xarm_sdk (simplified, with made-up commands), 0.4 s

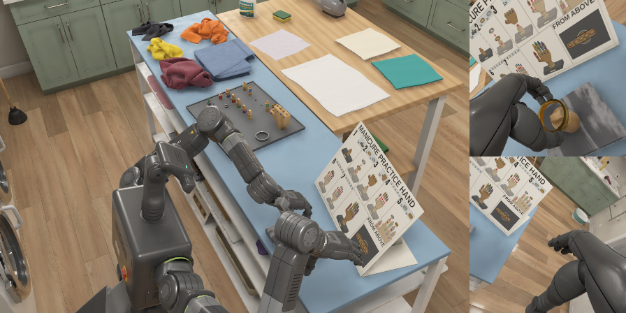R 412 -401 322, 0 0 -100, 100 0 0, 96, tips 15 -12 123, 21 106 124, 4 106 125, -13 107 122, -28 104 102. L 487 -112 117, 1 0 -100, -100 -3 -1, 53, tips 15 -11 124, 24 -79 125, 6 -79 125, -10 -42 58, -22 -41 53. Base. Camera -13 -940 1296, 26 69 -68, 92 -40 -5
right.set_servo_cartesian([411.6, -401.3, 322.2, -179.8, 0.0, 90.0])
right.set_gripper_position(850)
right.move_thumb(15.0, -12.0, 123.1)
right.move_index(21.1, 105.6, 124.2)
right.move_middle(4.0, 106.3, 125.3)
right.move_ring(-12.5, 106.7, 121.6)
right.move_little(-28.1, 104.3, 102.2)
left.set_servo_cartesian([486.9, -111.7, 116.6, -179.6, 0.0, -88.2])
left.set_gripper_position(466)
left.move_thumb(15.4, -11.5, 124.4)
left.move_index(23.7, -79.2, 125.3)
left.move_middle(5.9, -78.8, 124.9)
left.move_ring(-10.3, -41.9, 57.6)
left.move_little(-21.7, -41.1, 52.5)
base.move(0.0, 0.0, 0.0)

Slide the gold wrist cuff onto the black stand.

right.set_servo_cartesian([411.7, -401.2, 322.2, -179.8, 0.0, 90.0])
left.set_servo_cartesian([488.6, -110.5, 86.8, -179.9, -0.6, -88.2])
left.set_gripper_position(338)
left.move_thumb(15.2, -19.4, 123.5)
left.move_index(23.8, -75.3, 125.2)
left.move_middle(5.9, -75.5, 124.3)
left.move_ring(-10.4, -42.1, 57.4)
left.move_little(-21.1, -40.2, 53.1)
base.move(0.0, 0.1, 0.0)
